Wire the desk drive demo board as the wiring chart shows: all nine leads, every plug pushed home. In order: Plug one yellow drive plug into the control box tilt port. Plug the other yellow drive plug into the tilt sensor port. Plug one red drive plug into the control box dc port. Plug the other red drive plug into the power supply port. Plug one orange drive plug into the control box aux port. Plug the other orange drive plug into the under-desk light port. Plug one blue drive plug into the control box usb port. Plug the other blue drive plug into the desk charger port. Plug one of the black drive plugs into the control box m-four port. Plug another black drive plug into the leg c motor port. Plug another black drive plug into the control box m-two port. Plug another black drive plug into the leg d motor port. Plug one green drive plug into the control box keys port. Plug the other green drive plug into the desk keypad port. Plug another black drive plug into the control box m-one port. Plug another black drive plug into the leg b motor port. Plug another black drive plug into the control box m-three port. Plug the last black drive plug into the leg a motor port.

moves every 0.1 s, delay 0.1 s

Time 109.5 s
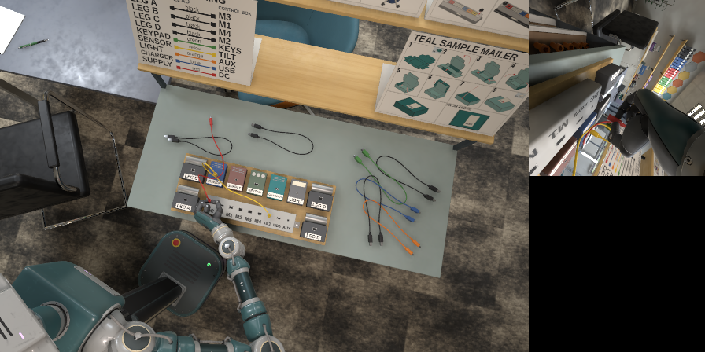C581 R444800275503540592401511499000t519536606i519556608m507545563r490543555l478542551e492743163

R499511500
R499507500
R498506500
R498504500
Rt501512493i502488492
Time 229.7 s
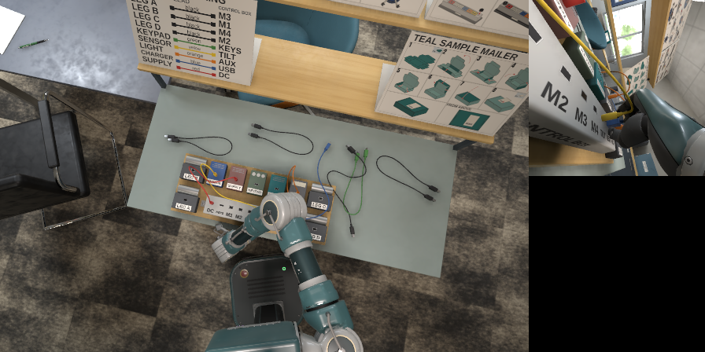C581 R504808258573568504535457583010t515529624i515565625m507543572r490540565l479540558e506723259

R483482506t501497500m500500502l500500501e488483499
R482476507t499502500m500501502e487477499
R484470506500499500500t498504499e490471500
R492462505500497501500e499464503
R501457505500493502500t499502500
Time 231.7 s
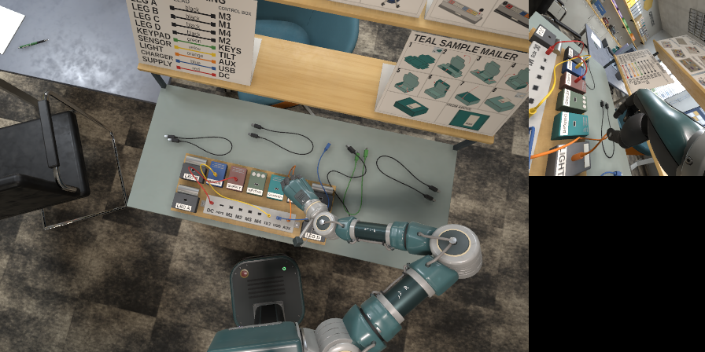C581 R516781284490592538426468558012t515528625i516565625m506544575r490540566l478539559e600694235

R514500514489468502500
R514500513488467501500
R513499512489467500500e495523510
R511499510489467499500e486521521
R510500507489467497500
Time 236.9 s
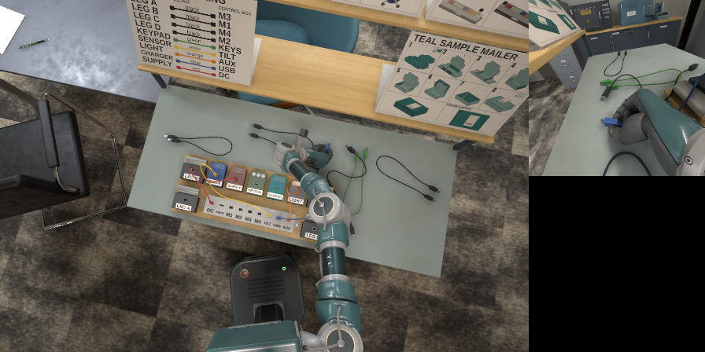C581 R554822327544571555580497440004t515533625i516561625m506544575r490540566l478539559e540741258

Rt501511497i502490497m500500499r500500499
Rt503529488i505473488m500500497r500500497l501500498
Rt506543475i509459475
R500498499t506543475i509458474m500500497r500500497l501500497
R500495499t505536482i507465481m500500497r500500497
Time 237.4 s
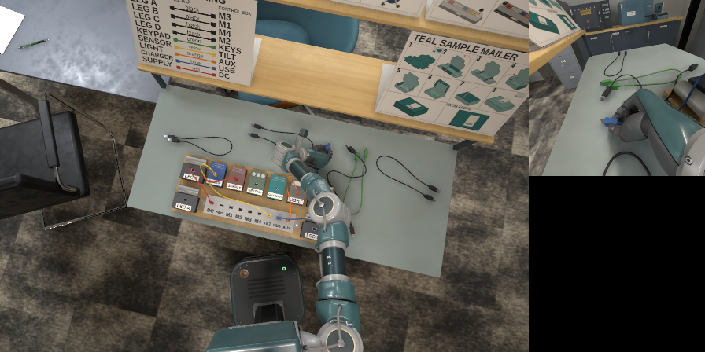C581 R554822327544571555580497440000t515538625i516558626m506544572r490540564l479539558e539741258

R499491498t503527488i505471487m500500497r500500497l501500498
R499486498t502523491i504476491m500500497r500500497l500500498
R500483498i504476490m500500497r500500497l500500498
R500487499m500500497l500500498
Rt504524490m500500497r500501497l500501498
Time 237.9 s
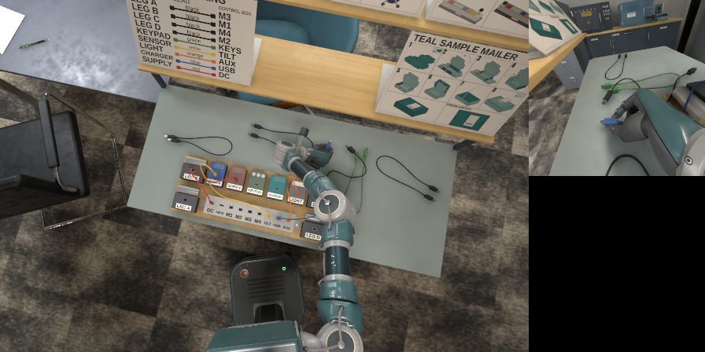C581 R554817327544571555580497440000t514537625i518558626m506544568r490540560l479539554e543736260

R499498499
Rm500500497l500501498
hold
Rm500501498r499501499l500501499
hold
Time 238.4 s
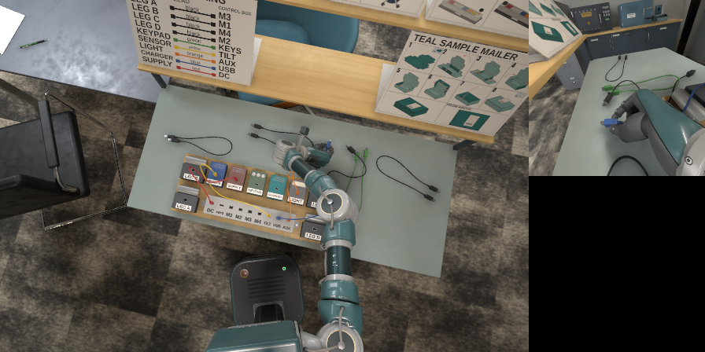C581 R554816327544571555580497440000t513537625i518558626m506545563r490541557l478541551e544735260

hold
Rr500502499
hold
R499498498
R495485493499501500500t504521492i502479491
R491465487498503502500t504520493i502480492
R488452483492509507500t504522492i501478491
R486450482485517512500t505524490i500476489
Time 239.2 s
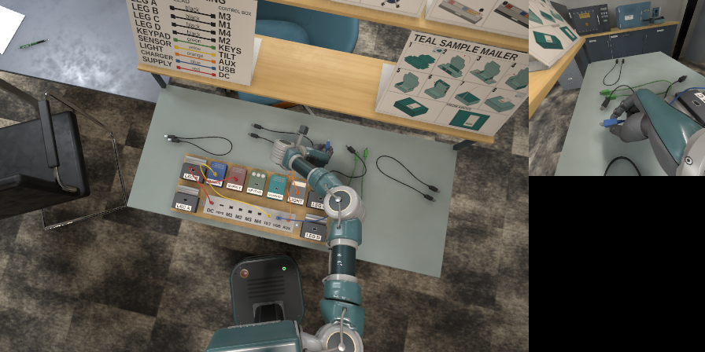C581 R552810325544573553579497439000t513538625i520558626m506545563r490543556l478542551e548730261

R484455483481522517500t506526489i499474488
R482462483481524520500t507528487i499472486e496480505
R481468482482524522500t509531486i503469484e494479505
R479472481484523523500t510532485i505468483e496480504
R478478480486523524500e499482503
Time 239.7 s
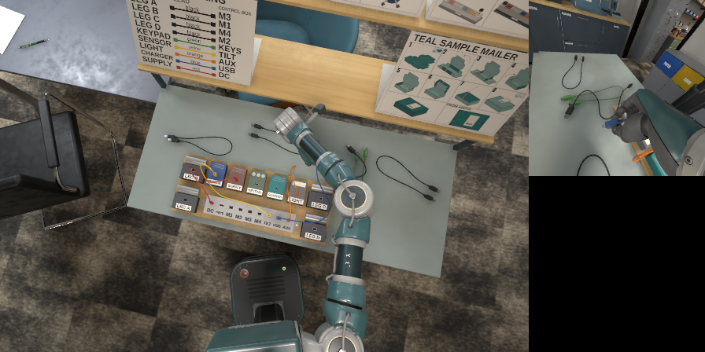C581 R544790315530594514553496415000t509539624i517558626m506545563r490543556l478542551e551717264

R478485480488523525500e508493499
R477491479490524526500t510531486i505469484e518502496
R478498478491524527500
R477502477493523527500
R476506476496523528500
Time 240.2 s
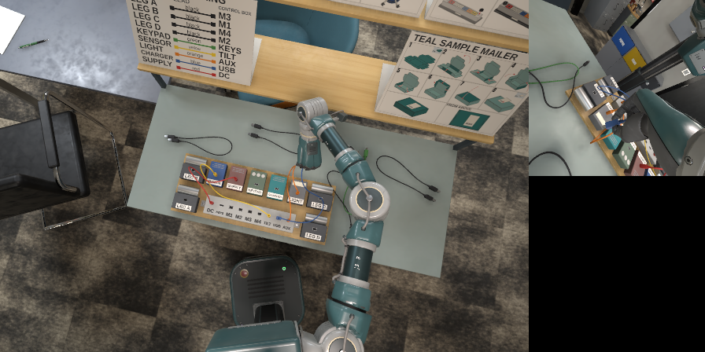C581 R530783304487599491517493402000t508539624i516557626m506545563r490543556l478542551e559713262

R473508474498524528500
R471510472500524528500
R467516470502522527500
R465524468503520524500
R473532475502514516500
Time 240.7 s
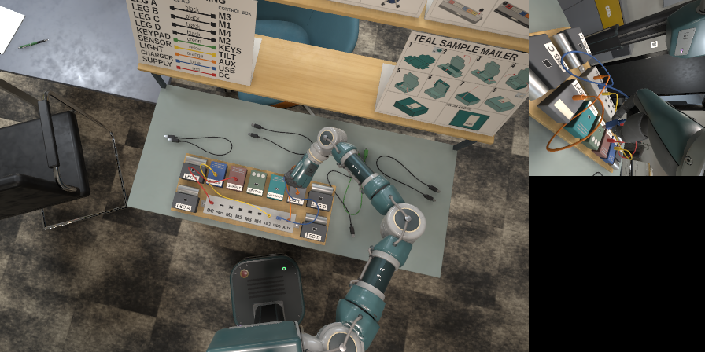C581 R514788291441581504481491402000t507539624i516557626m506545562r490543556l478542551e582723249

R486537487501507507500
R494528496t510530487
R497513498t509522492i504477490
R499502498t509519493i503481492
Rt509516495i502484494
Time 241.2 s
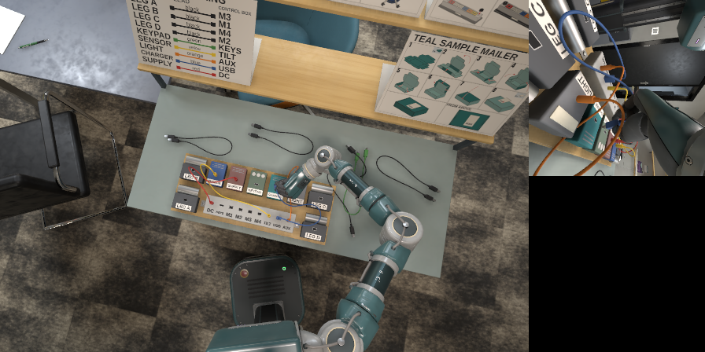C581 R506801286431572514470490405000t507538624i516557626m506545562r490543556l478542551e585733244

Ri503484494
hold
hold
hold
hold
hold
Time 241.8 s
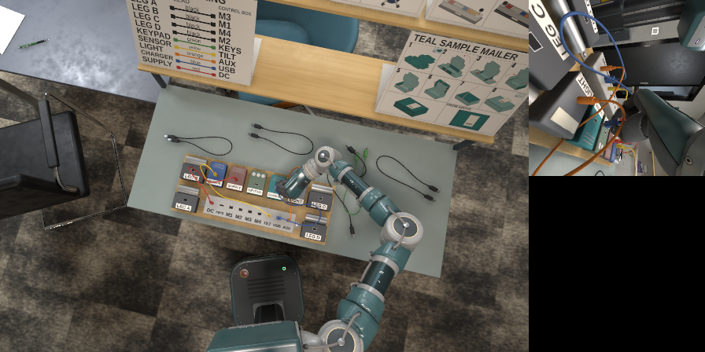C581 R507801285432572514470490405000t510537625i517558626m506545562r490543556l478542551e585733244

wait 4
R500499499496502501500
R500499499491505502500
R500500499488507503500
R500499499488507503500
R500499499488506503500
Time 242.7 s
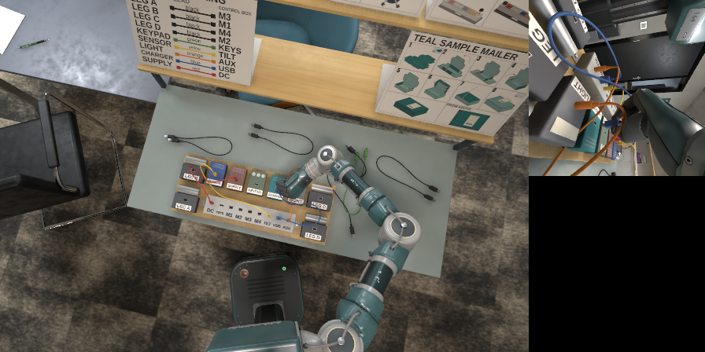C581 R507801285430571509464476410000t510537625i517558626m506545562r490543556l478542551e584734244

R500499499489506503500
R499499499493504502500
hold
hold
hold
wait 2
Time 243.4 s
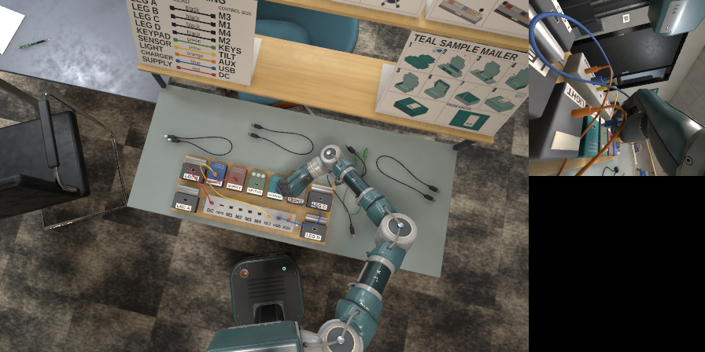C581 R507801285428569505459464416000t510537625i517558626m506545562r490543556l478542551e583737243

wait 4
R500504498
R500509498500500499500
R499510498
R499507499
R499506499
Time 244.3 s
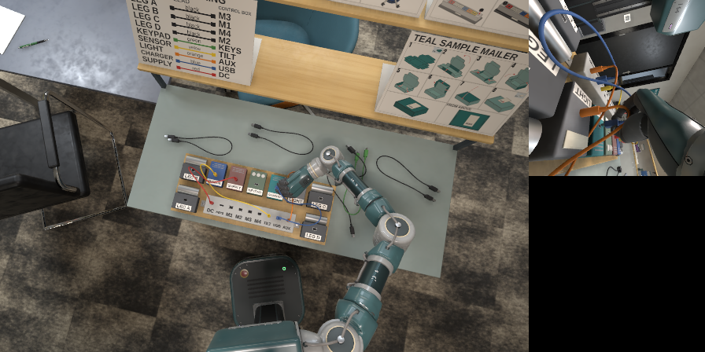C581 R507804285429570505459464416000t510537625i517558626m506545562r490543556l478542551e582738243

R499505499
hold
R499502498t507520493i502481492
Rt508523492i503478491
Rt508526490i505475489
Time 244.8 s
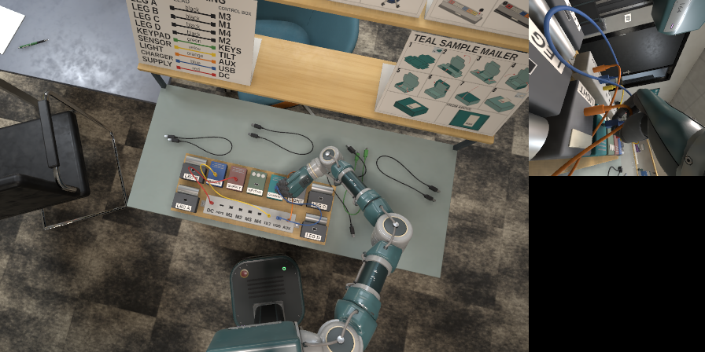C581 R507805285429570505459464416000t509537624i516558626m506545562r490543556l478542551e581739244

Rt509530487i506472486
R499498498t509532485i506469484
R499494498
R499488499t509529488i505472487
R499486500t509520493i503480492
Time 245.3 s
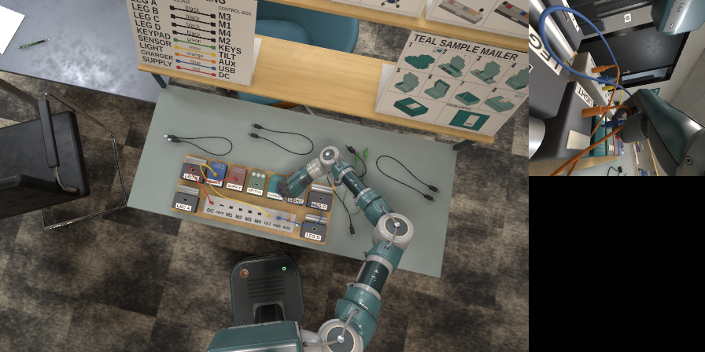C581 R507804285429570505459464416000t507539624i517557626m506545562r490543556l478542551e582739243

R499490499500500501500t509516495i502485494
hold
hold
R499499499
R499499499
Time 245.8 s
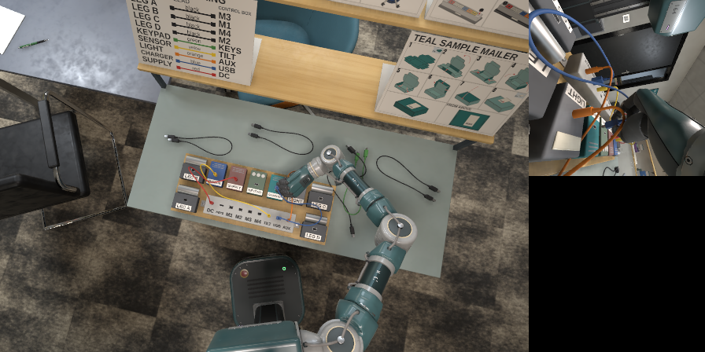C581 R507801285428569505459464416000t508538624i518558626m506545562r490543556l478542551e583737243

hold
hold
hold
hold
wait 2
R499504499495503502500
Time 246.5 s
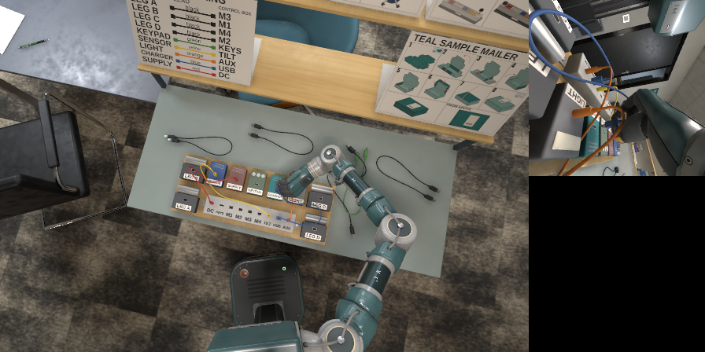C581 R507801285428569505459464416000t509538624i518558626m506545562r490543556l478542551e583737243

R499509499491507503500
R499510499493506502500
R499507498
R499506498
R499506498
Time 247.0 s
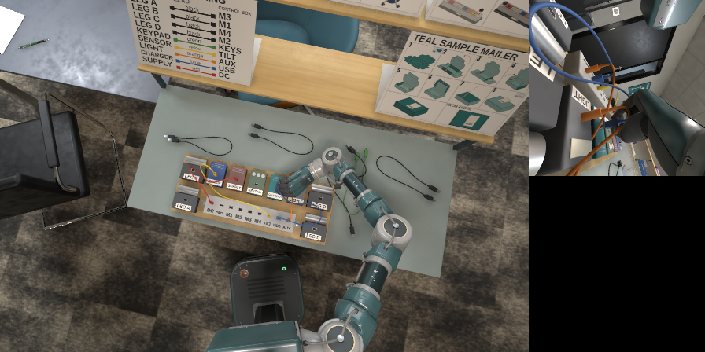C581 R507805285426568504455455423000t509538624i518558626m506545562r490543556l478542551e581741243

hold
R499501499500500500500t508518494i501482493
Rt508520493i502479492
Rt509523491i503477490
R500501498t509530487i504470485
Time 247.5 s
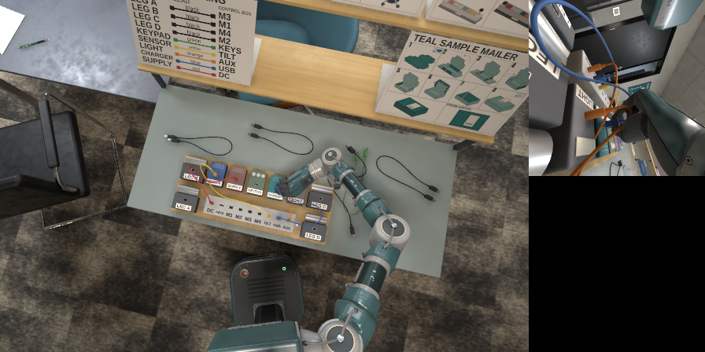C581 R507806285426567504455455422000t509539624i519558626m506545562r490543556l478542551e580741243

R500503499499500500500t511540477i505460474m500500501r500500501
R501504501498500501500t512541477i507459474
R500506503498500501500t514541476i508458473
R501508505498500501500t515542475i509457471m500500499r500500499
R501510506497500501500
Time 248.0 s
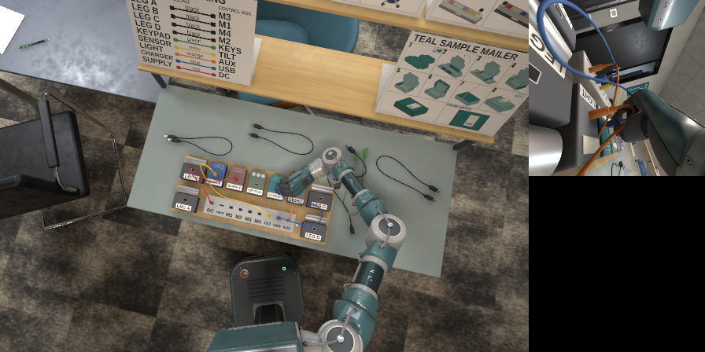C581 R507807285425566501457452424000t505543622i517559626m506545563r490543556l478542551e578743243

R500511506497501501500i509454470
R499509505498501501500
R500508504499501501500t517531480
R500508505
R500509506500501500500
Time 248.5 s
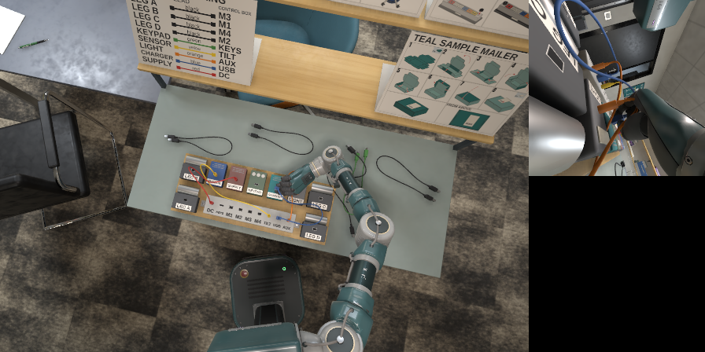C581 R508810287423564497459447426000t503552618i517566627m506546562r490543556l478542551e572747245

R500509506500501500500
R500509506
Rt516527483i509446469
R499507504501502499500
hold
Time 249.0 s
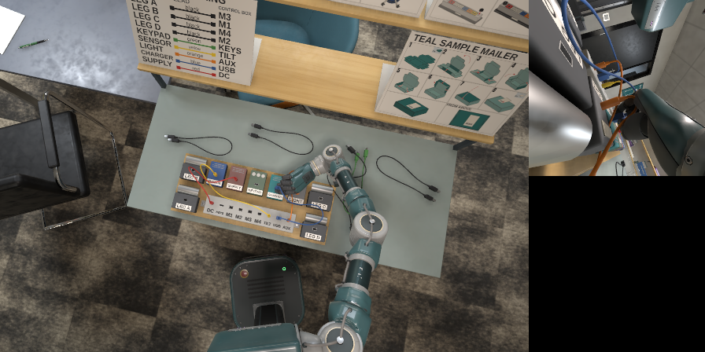C581 R509811288422563496460446427000t504555617i517569627m506547562r490543556l478542551e568748246

R499506504
hold
R497507503
R496509503
R496510502
R495511502
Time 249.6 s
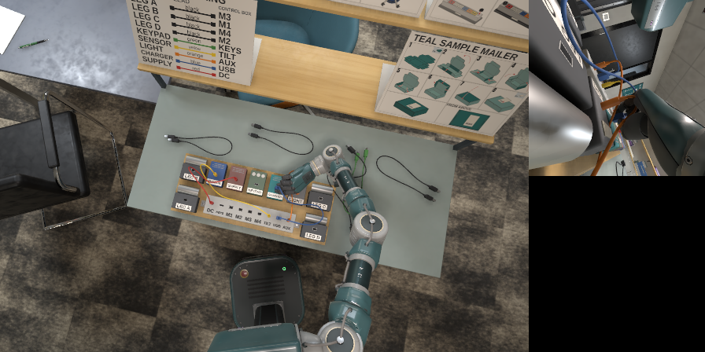C581 R509811288422563496459445427000t504555617i517569627m506547562r490543556l478542551e568748246

hold
hold
hold
hold
R496501497501501500500t515521487i507451475m500499501r500500501
R495494493500500500500t511504498i503465486m500497504r500499504l501498502
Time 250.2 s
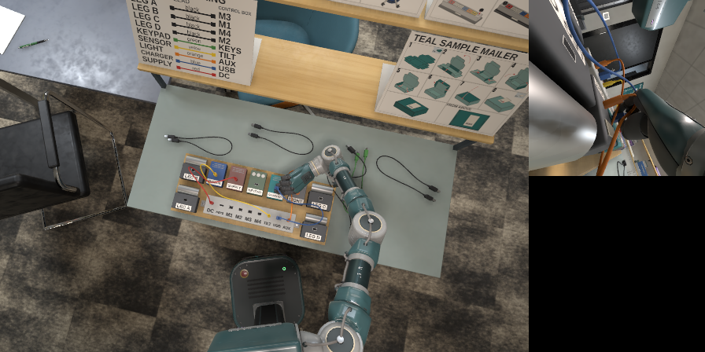C581 R508812288423563496459445427000t504555617i517569627m506547562r490543556l478542551e567749246

R495494493t510484506i500489497m500497509r500498509l501498505
R497495495501500501500t509478506i497502499m500498510r500499506l501498507
R502494494t511479505m500499508l500499506
R508491493t511484503i497506500m500499503r500500502
R514488491t511486502i499502500m500500502
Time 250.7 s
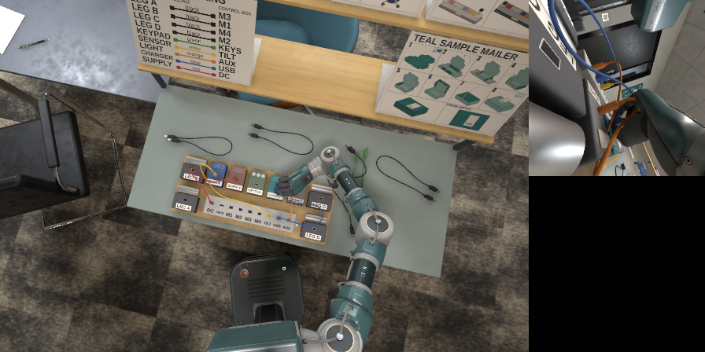C581 R507810286422563495460445427002t508537623i516563626m506544571r490541563l479539557e573747245

R518484490t510489501
R520480489t507493500i500499500r500499501
R521478489t502498500r500499501
R522477493t500502500
R523478500t498504500
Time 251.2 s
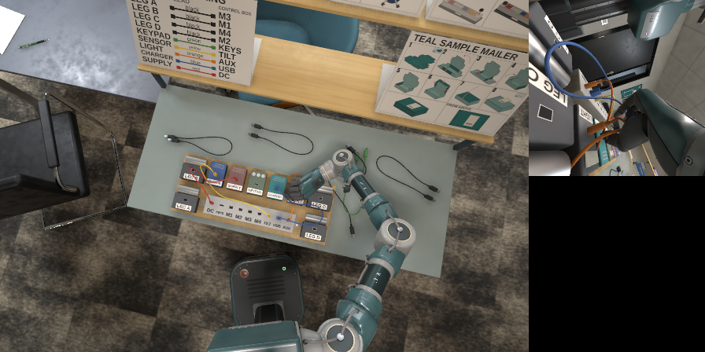C581 R516801281422563496459445427019t521520625i515565626m506543574r490540566l479539559e585741239

R524483510t497505500
R525489518t497505500
R525494522t497505500
R522497522t497504500
R513499514
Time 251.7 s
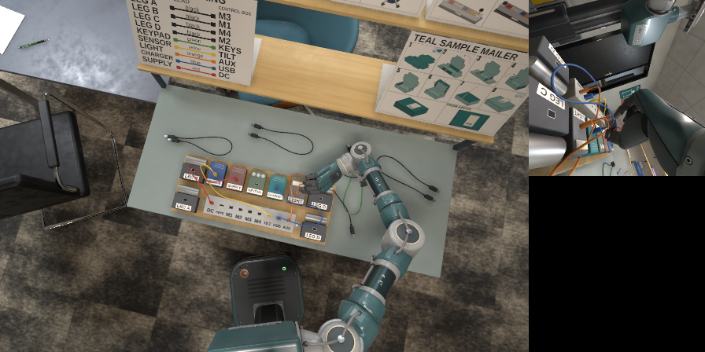C581 R530793287422563496460445427013t517526625i515565626m506543574r490540566l479539559e587737240

R504500504
hold
hold
R494481503500502498500
R489465509499506496500
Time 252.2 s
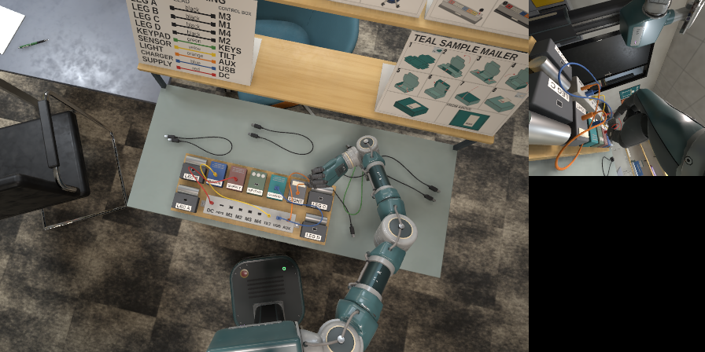C581 R534793291422563496460445427011t515529625i515565626m506543574r490540566l479539559e583738243

R481466516497515492500e520476494
R476480520495524487500
R474489521492528485500
R476493520490530486500
R477496519489530487500
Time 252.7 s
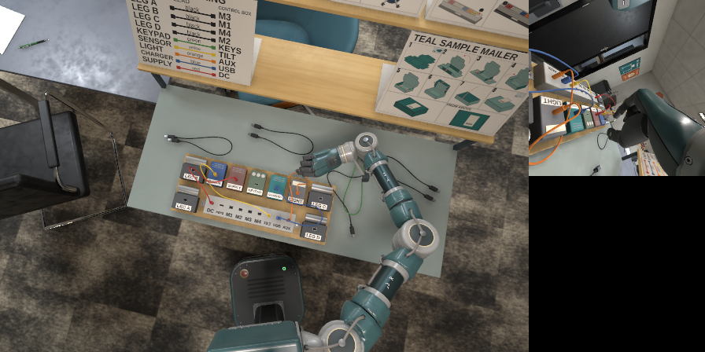C581 R525782300436575512432450447011t515529625i515565626m506543574r490540566l479539559e593727239

R478498519488530488500
R479499518486530490500
R480499518485530492500
R481498517484530495500
R482498517484531497500
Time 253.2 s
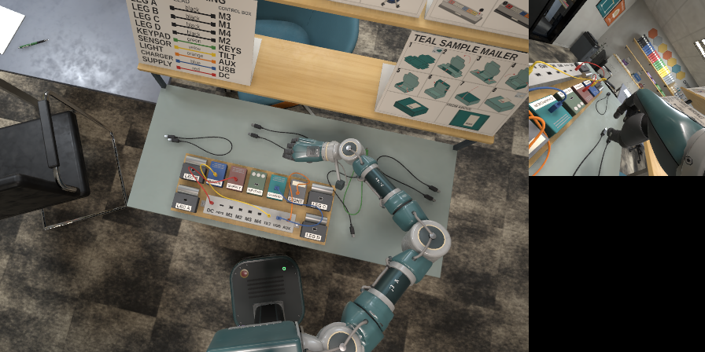C581 R515781311461590519408460502011t515529625i515565626m506543574r490540566l479539559e595720239

R482499517483530498500
R482499517483530500500
R482499517483530503500
R484499517484530505500
R485500517485529507500
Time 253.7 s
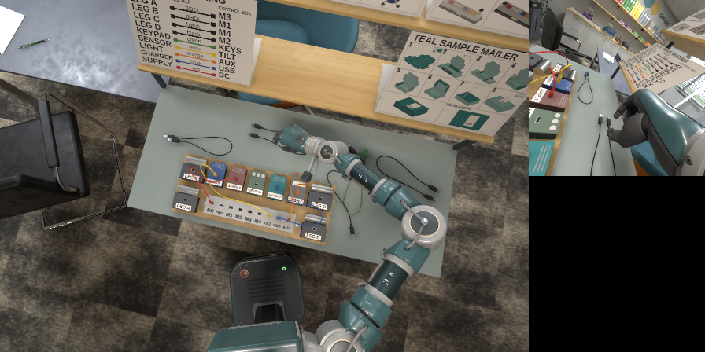C581 R506781320469595507425471560011t515529625i515565626m506543574r490540566l479539559e587706248

R484501517486529508500
R484504516487530510500
R485507516488530512500e472495514
R486512514490529514500e484514509
R487518512492529515500e492530506
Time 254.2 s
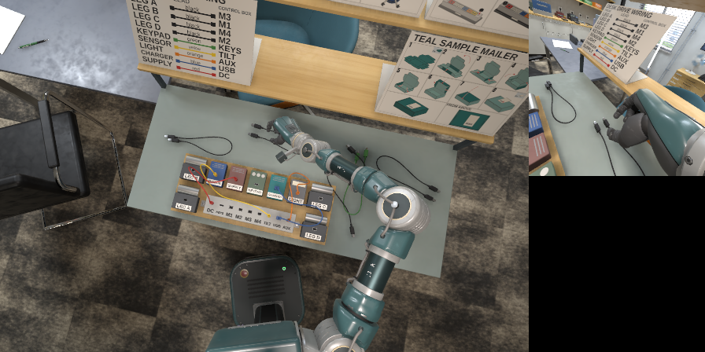C581 R498783330455589503472483594011t515529625i515565626m506543574r490540566l479539559e571695257

R488524510494530516500
R490530506495529517500e506565494
R493538502498526516500e508578486
R500545500500523513500e502582480
R500545499501514508500e495569479
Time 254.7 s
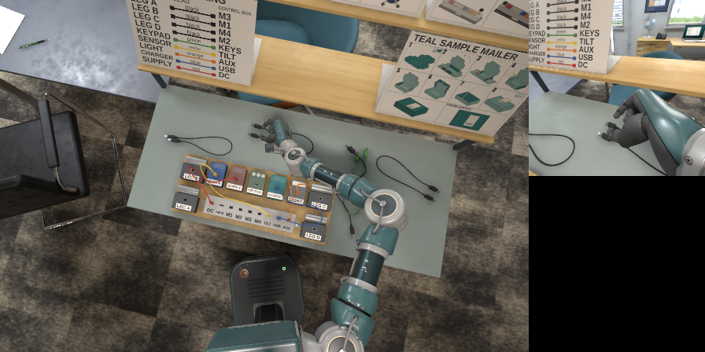C581 R492796335438575521525493597011t515529625i515565626m506543574r490540566l479539559e571720257

R501539498e492552482
R500523499e493529489
hold
hold
R499500498
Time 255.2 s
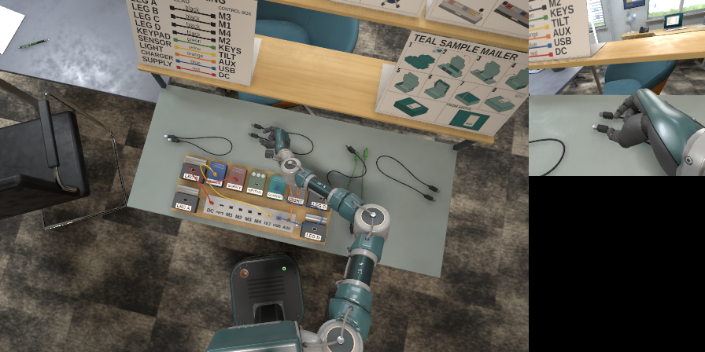C581 R493811336436571530537495593011t515529625i515565626m506543574r490540566l479539559e569742250

R497501499500501500500
R487509504499501499500
R477518508498501499500
R478523507
R489522503
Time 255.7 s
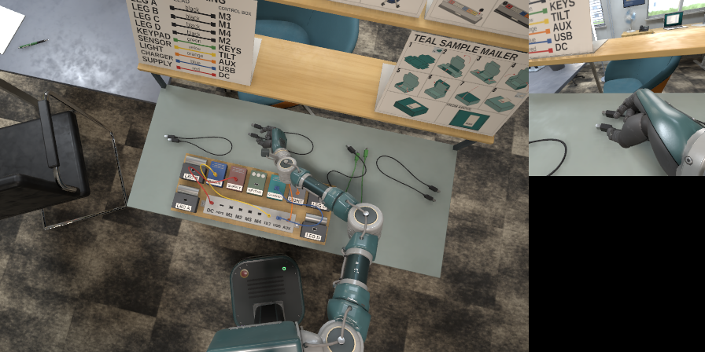C581 R490814337436571529538496592011t515529625i515565626m506543574r490540566l479539559e562744251

R498515500
R500508498
hold
R499501499
Rt499499500
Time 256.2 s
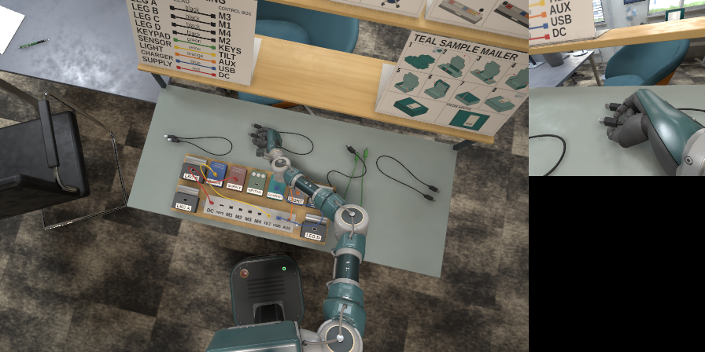C581 R486822339436571529538496592010t516529625i515565626m506543574r490540566l479539559e556749250

hold
Rt498502500i500496500
R499499499t499505500i501494500
Ri501494500
R499499499t499506500i501494500
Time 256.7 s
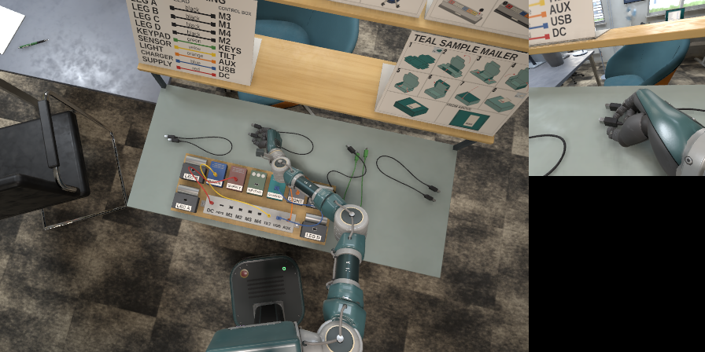C581 R486822339436572529538496592006t516532625i516561626m506543574r490540566l479539559e556749250

Rt499505500i501494500
Rt499501499i500498499
R499499499t501517493i503482492m500500498r500500499l500501499
Rt503530486i506471485m500500497r500500497l501500497
Rt502524490i504478490m500500497l501501497
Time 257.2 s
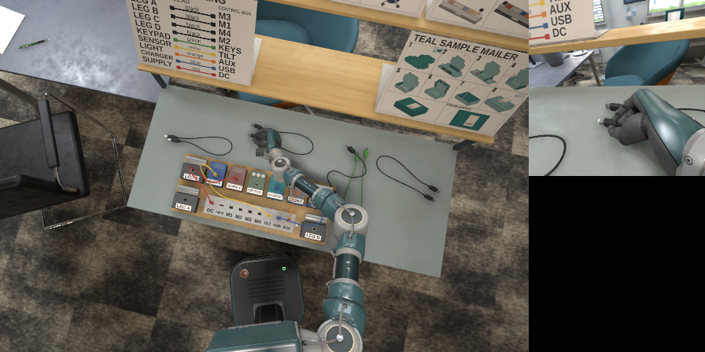C581 R485822339437572529538496592000t516535624i516556625m506544573r490540565l478539559e556749250

Rt502521492i503481492m500500497r500500497
R500498499m500500497r500500497l501500498
R500495499m500500497r500500497l500500498
R499492499e502493504
R499486499m500500497r500500497l500500498e505489506
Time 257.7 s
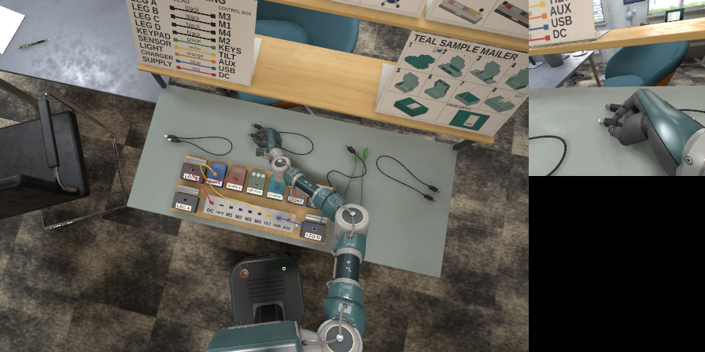C581 R486821339437572529538496592000t515535624i516557625m506544569r490540560l479540555e556749250

R499483499e507488505
R500487499t503520492m500500497r500501498l500501498e505492503
R499495498e501497501
Rm500500497r499501499l500501499
hold
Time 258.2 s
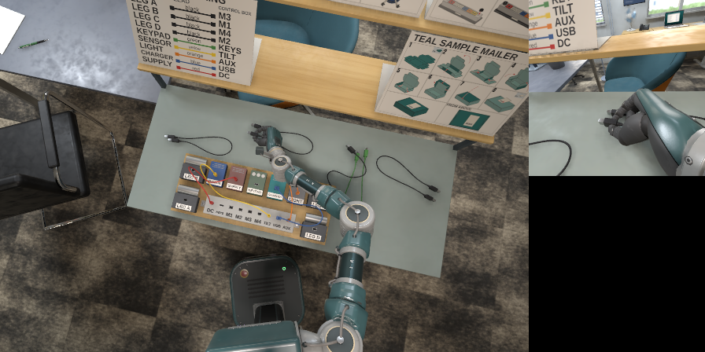C581 R486816339437572529538496592000t516535624i516557625m507544565r491540558l479541552e559745252

R499496499t502519493i503481492m500501498r500501499l500501499
R499479499t502517494i503483493
R500460499t502516495i503484494r500501499e514473509
R499447499t502517494r499501499e517465510
R499445499t502517494r499501499e516465508
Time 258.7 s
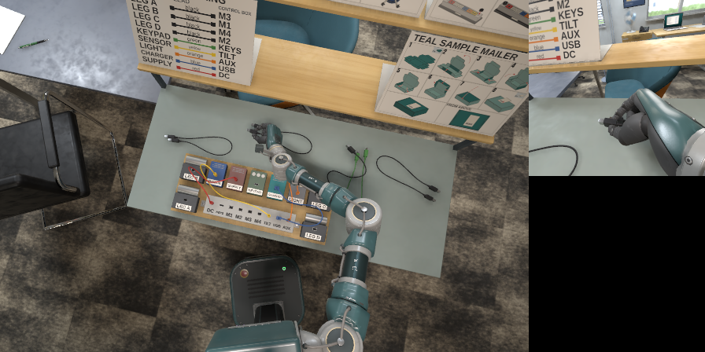C581 R485808339437571529538496592001t516535624i516557625m507545563r490542557l478542551e563739254

R499451499t503519493i503482492e513469506
R499461499t503521492i503479491r500501500e508476505
R499478499t503519493i503481492e504485503
R499491499t502513496i499487495r500501499
hold
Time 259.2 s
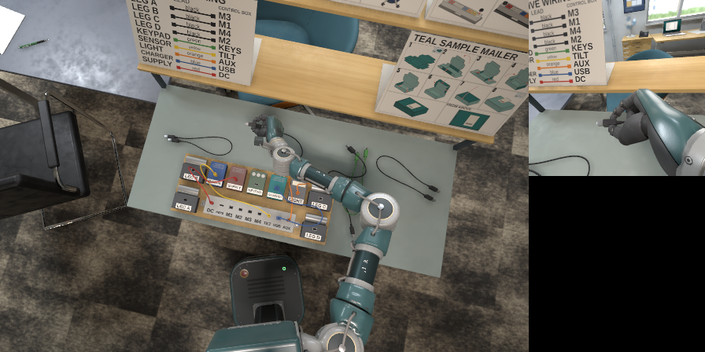C581 R486786339437572529538496592000t515535624i519557625m507545563r490543556l478542551e569725256

Rt504513496
Ri502488495
hold
B499504497
B498512490
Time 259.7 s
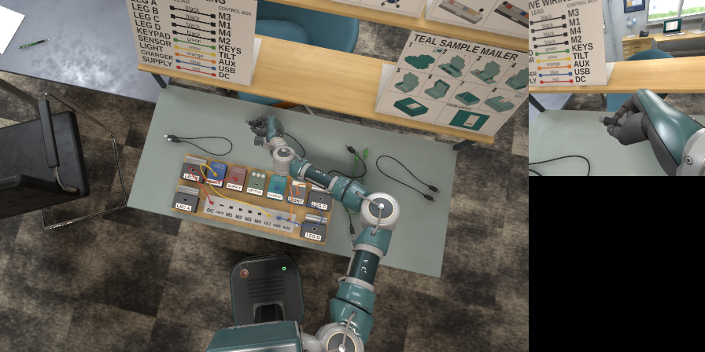C581 R486786339437572529538496592001t518535624i516557625m507545563r490543555l478542551e569725256

Rt500514495i502488496 B497521482
B495530474
B493538467
B492546460
B492553454
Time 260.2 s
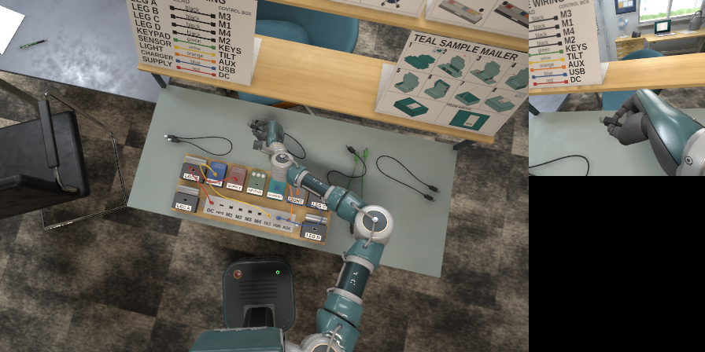C581 R487786335439572535546496589001t517536624i516558625m507545563r490543555l478542551e564725248

B492559449
B491564445
Rt500512496i502486495 B491568442
B491570440
B491572438
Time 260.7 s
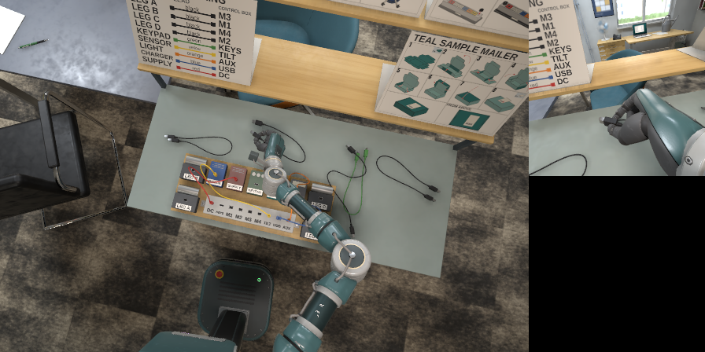C581 R489786328446572544561496579001t517536624i516558625m507545563r490543555l478542551e548725226

B490572438
B490571439
B491569441
B491566443
B491561446
